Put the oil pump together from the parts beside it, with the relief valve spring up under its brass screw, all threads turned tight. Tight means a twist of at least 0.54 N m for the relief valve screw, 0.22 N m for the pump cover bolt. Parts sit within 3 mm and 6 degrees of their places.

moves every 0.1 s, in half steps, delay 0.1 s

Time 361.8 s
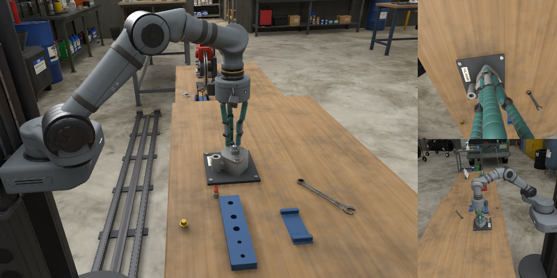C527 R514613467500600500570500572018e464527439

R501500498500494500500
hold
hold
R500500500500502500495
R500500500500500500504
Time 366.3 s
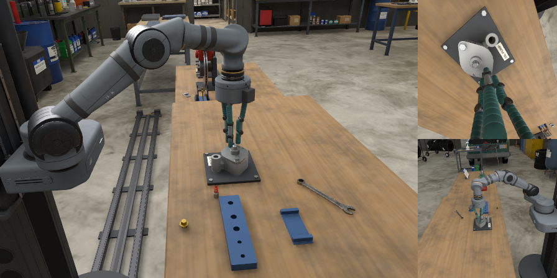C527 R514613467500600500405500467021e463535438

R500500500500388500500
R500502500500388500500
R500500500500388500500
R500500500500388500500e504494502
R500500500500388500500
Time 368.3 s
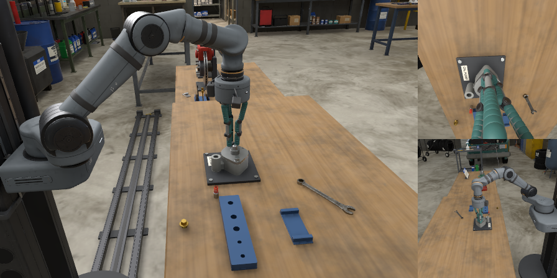C527 R514613467500600500567500574013e463527439

hold
hold
R500500500500530500500
R500500500500564500500
R500500500500590500500
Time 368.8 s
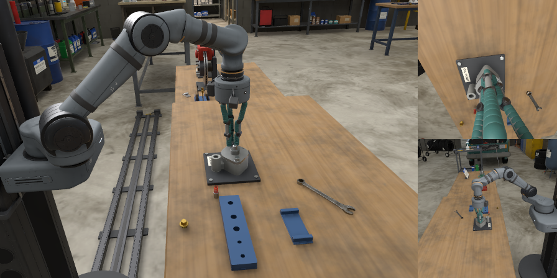C527 R514613467500600500578500562012e463527439

R500500500502604501500
R500500500502610501500
R500500500500612500500
R500500500500612500500e500510500
R500500500502610501500
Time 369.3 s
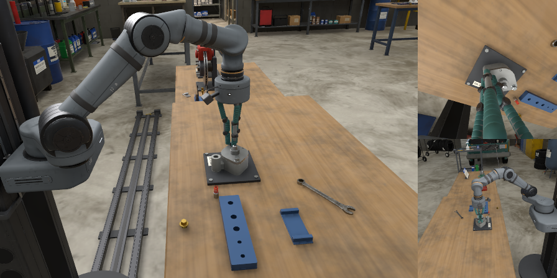C527 R514613467500600499595500470012e463528439

R500500500502612501500
R500500500502612501500
R500500500500612500500e495512496
R500500500500612500500
R500500500501612498500
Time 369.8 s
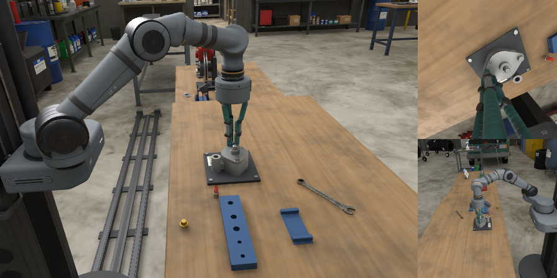C527 R514613467500600500522500402012e463530439

R500500500501608498500
R500500500502596501500
R500500500502580501500e501510498
R500500500500562500500
R500500500500548500500
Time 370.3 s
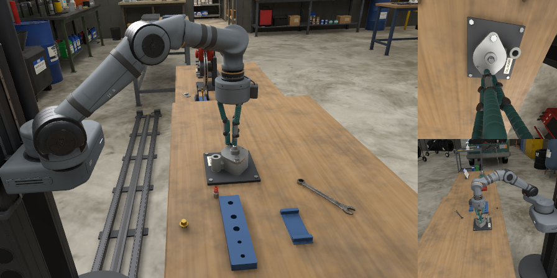C527 R514613467500600500439500421012e463532438

R500500500500542500500
R500500500500540500500
R500500500500540500500
R500500500500542500500
R500500500500542500500
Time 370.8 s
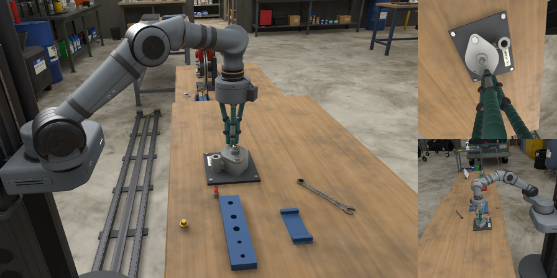C527 R514613467500600500413500451012e463533438

R500500500500540500500e497512497
R500500500500540500500
R500498500500542500500
R500498500500542500500
R500498500500540500500
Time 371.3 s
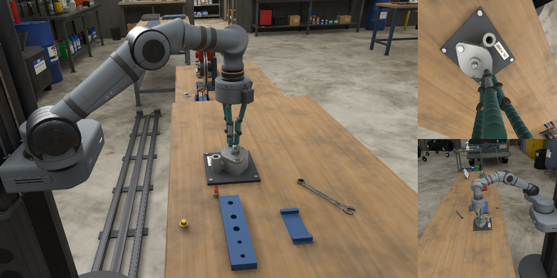C527 R514613467500600500401500488012e463535438

R500498500500542500500
R500498500500540500500
R500498500500532500500
R500498500501522498500
R500500500501516498500
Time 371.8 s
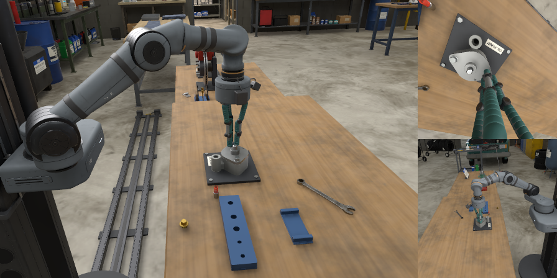C527 R514613467500600500402500520012e463536438

R500500500500494500500
R500500500499490502500
hold
hold
hold
R500500500500500500510
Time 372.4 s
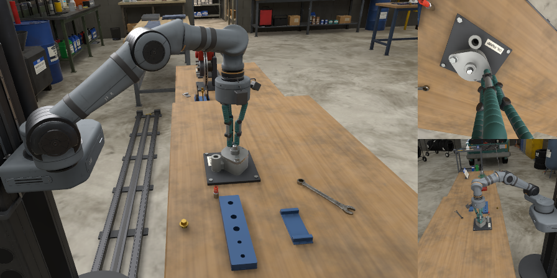C527 R514613467500600500402500519012e463536438

R500500500500500500509
hold
hold
R500496500
R500486500
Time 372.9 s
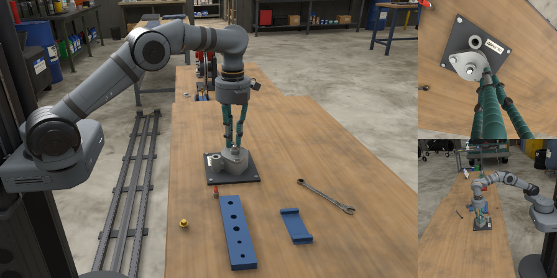C527 R514613467500600500402500519021e463536438

R499474497500498500500
R496460489500492500500
R493454475500476500525
R487464455500456500500
R482480431500436500500
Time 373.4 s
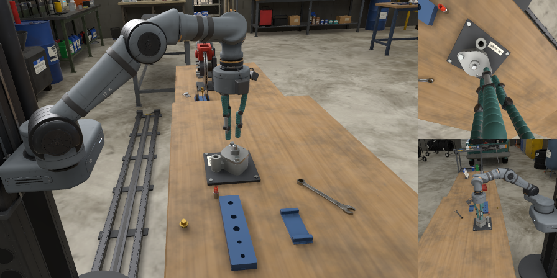C527 R513604464500600500400500506024e462531436

R476492411500418500500
R472500398500406500500
R471504396497402501500
R473506397497400501500e462486442
R472506398499400502500
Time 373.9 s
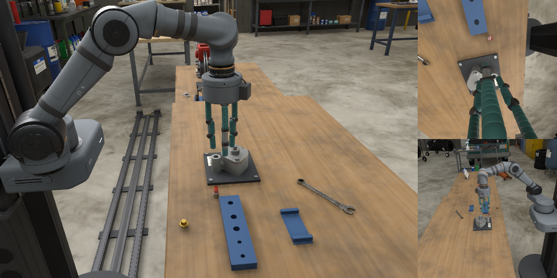C527 R505604436500600500434500425046e449522419

R474512406500412500500
R481526428500434500500
R490536458497458501500
R496538483497480501500
R499530497
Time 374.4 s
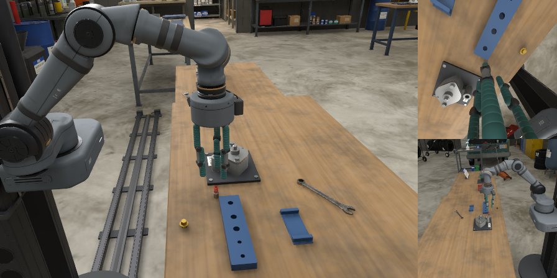C527 R501609420500600500480500402046e444521410

R500516500
R500504500
hold
hold
R503518499500500500480
R505534498
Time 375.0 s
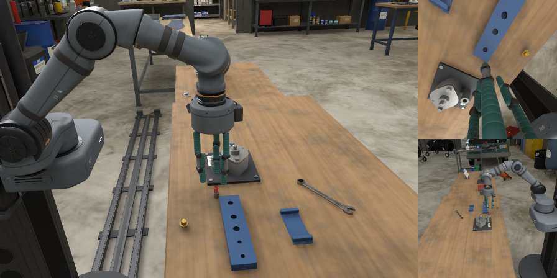C527 R501613420500600500481500402046e444522410

R505536498
R503528499
R500520500
R500512500
R500506500
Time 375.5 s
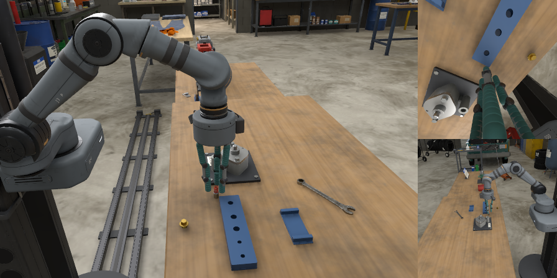C527 R501620419500600500481500402026e447525411

hold
hold
R500500500500500500482
hold
hold
hold
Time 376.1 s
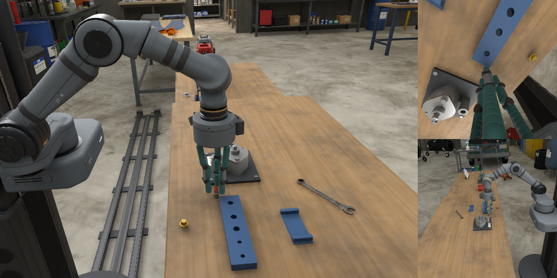C527 R501621419500600500481500402022e447526411

hold
hold
hold
R501500498500500500497
hold
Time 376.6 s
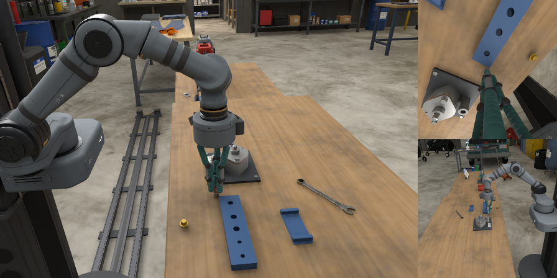C527 R501621419500600500481500402010e447526411

R500500500
hold
hold
hold
hold
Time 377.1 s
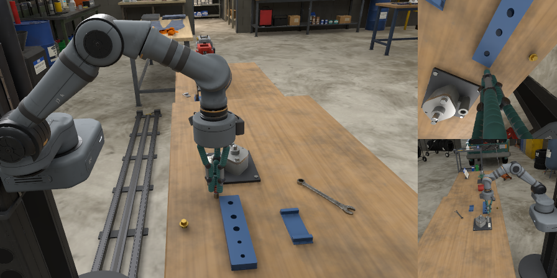C527 R502621419500600500481500402010e447526411

hold
R499482502
R499466506
R499456522
R500454539
R499454563
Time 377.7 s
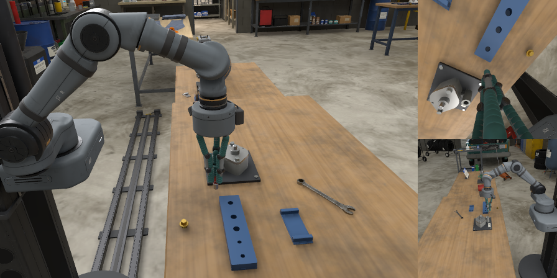C527 R501614422500600500481500402010e446523411

R498456580e502494536
R497458591
R499462593
R499478576
R499496552
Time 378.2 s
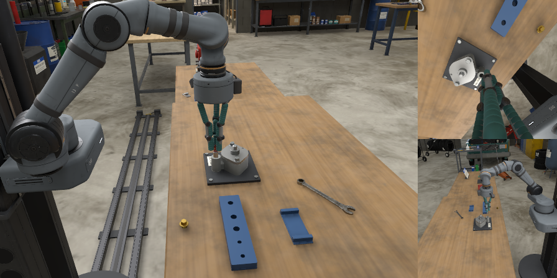C527 R501603444500600500481500402010e447520421

R500510524502500501500
R499516506
R498512499
R500504500
hold
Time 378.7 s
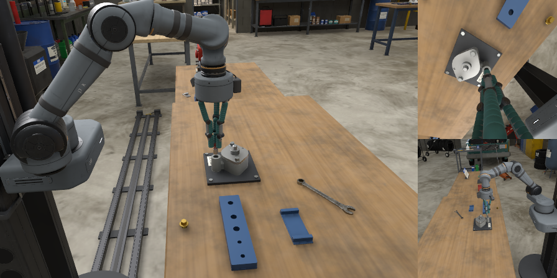C527 R501605449500600500481500402010e448521425

hold
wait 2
R500504500
R502508501
R502512501
R502512501
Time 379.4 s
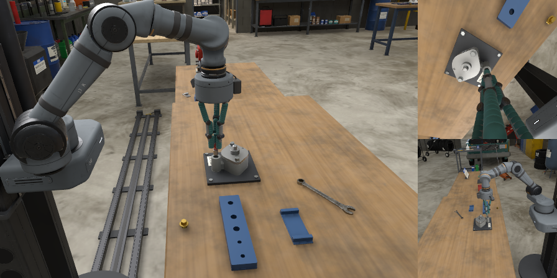C527 R501606449500600500481500402010e449522425

R500512500
R498510499
R500512500
R502512501
R500512500
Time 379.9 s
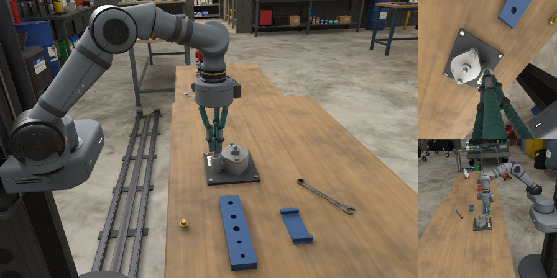C527 R502609449500600500481500402010e449523425

R500510500
R500512500
R500512500
R500508500
hold
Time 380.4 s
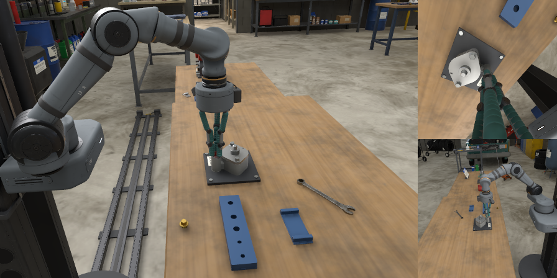C527 R502612449500600500481500402010e449524425

R500500500
hold
hold
R500500500500500500518
hold
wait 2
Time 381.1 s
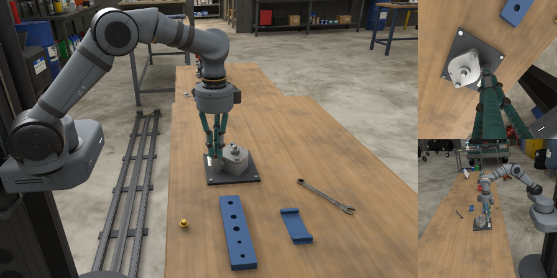C527 R502613449500600500481500402016e449524425

hold
hold
R500496500
R500488500
R499478497500498500500
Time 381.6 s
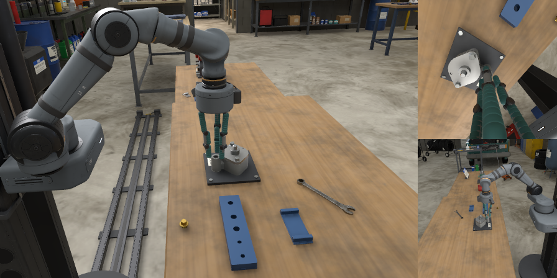C527 R502612449500600500481500402028e449524425

R499470493500494500500
R494470480500482500518
R486480461500466500500
R478492436500446500500
R471504415500426500500e463486455
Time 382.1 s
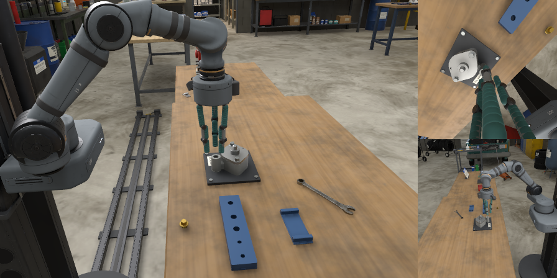C527 R500606445500600500495500400035e446520422

R468512403498414499500e460490452
R465514400497408501500
R463514399497406501500
R465516395499406502500
R465514395499408502500
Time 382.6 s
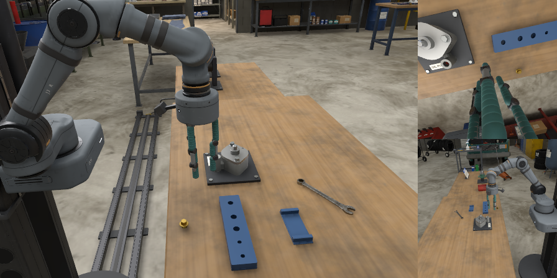C527 R491609420501600500567500426046e435516410

R464514397498408499500
R468518409498416499500
R477522429497434501500
R487524455497458501500
R495522482
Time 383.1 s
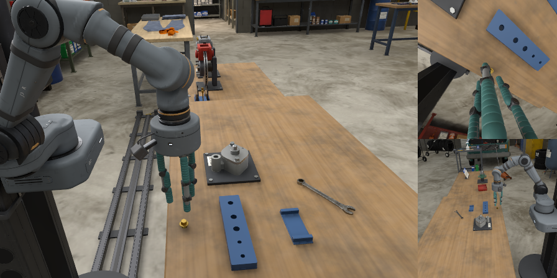C527 R482613395501600501600500494046e428514399

R499516497
hold
hold
R500500500500500500500
hold
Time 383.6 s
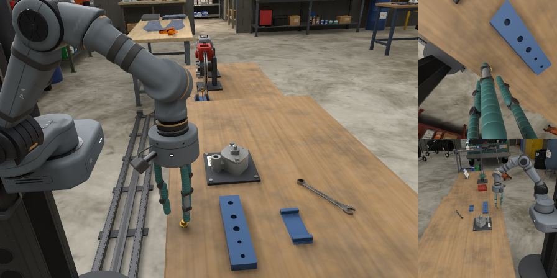C527 R481617392500600500600500502046e429515398

hold
R504514500500498500480
R508528497500494500500
R507532499
R504528500
R502518501
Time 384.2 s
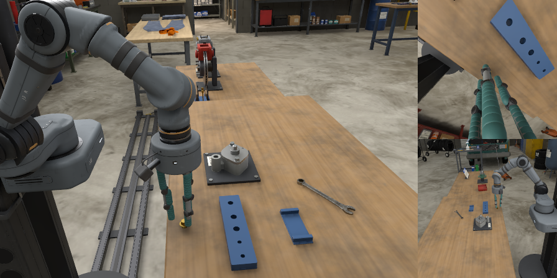C527 R482621392500600500600500504033e432517397

R500510500
R500504500
hold
hold
R500500500500500500483
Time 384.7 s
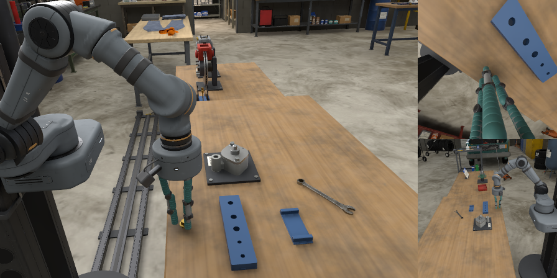C527 R483624392500600500600500505026e433518397

hold
hold
hold
hold
hold
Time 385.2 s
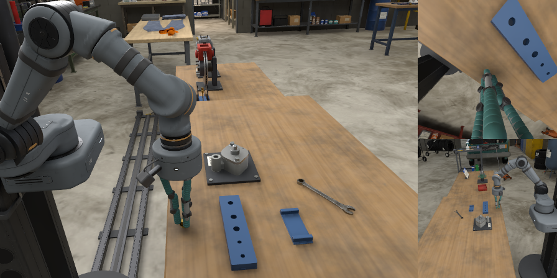C527 R483624392500600500600500505012e433518397

R500500500500500500495
R500500500500500500504
hold
hold
hold
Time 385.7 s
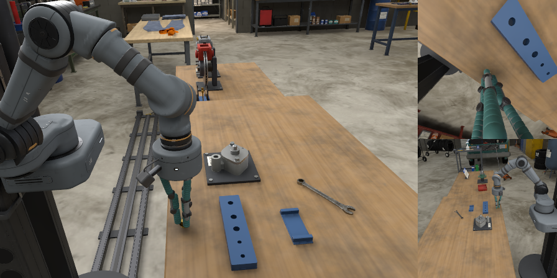C527 R483624392500600500600500505012e433518397

hold
hold
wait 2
R501486503500498500500
R503472508500494500500
R508464526500484500500
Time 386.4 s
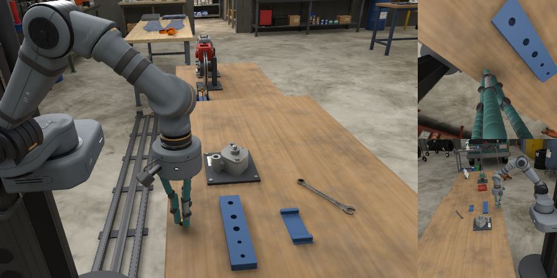C527 R483623392500600500600500505012e433518397

R514466548500472500500
R523470573499456502500
R528474591499446502500
R532474601500440500500
R533474604500438500500
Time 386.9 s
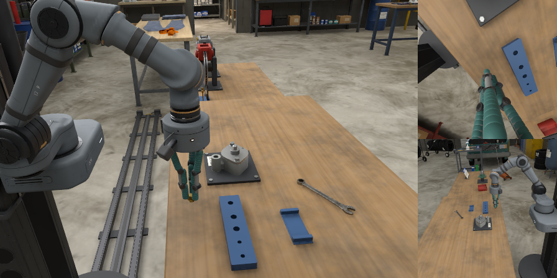C527 R488615407500600500593500536012e434515404

R533474604500436500500
R535476605500436500500
R534476607501436498500
R531478603501438498500
R526486586500450500500
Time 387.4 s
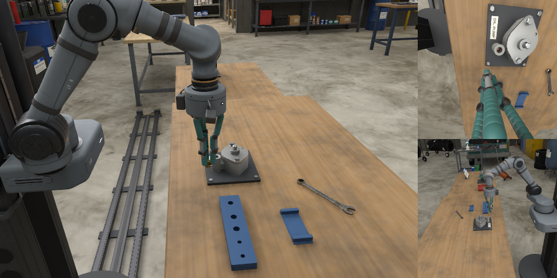C527 R497608435500600500557500582012e444515418

R519500561500464500500
R512512532503480499500e515516515
R502516510503492499500
R498512499
hold
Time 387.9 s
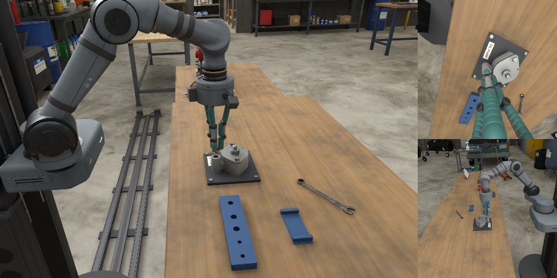C527 R502608450500600500530500595012e450518426

hold
R500500500
hold
hold
R500504500
R499508497
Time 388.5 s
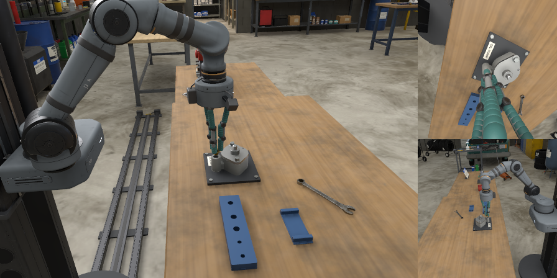C527 R502609449500600500530500595012e450518426

R499512497
R500512500
R500508500
R500506500
hold
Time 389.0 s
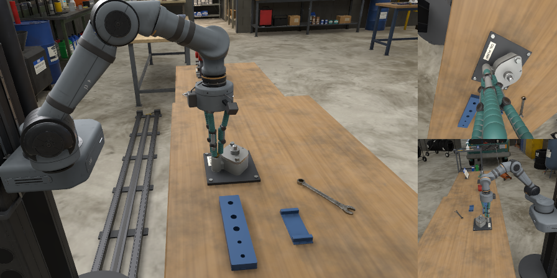C527 R502611449500600500530500595012e450519426

hold
R500502500
R500500500500508500500
R500500500500540500500
R500500500500576500500
